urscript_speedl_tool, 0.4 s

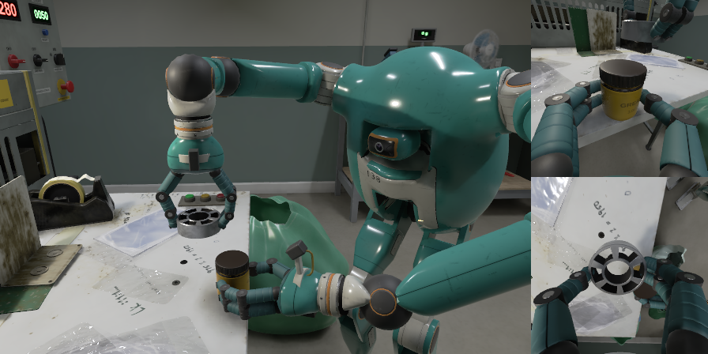R -115 273 555, -1 100 -1, 99 1 11, 66, tips 0 -45 145, 12 39 146, -12 37 146. L -52 354 489, -91 14 39, 39 -1 92, 45, tips 0 33 145, 12 -28 147, -12 -29 147. Camera 381, 0 33 94, 100 1 0

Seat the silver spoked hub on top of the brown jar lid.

speedl(in_tool([-0.140, 0.115, 0.018, 0.00, 0.00, 0.00]), a=5) # right
rq_move(153) # right
set_thumb([0.000, 0.000, 0.000]) # right
set_index([0.000, 0.000, 0.000]) # right
set_middle([0.000, 0.000, 0.000]) # right
speedl(in_tool([0.000, 0.000, 0.000, 0.00, 0.00, 0.00]), a=5) # left
rq_move(194) # left
set_thumb([0.000, 0.000, 0.000]) # left
set_index([0.000, 0.000, 0.000]) # left
set_middle([0.000, 0.000, 0.000]) # left
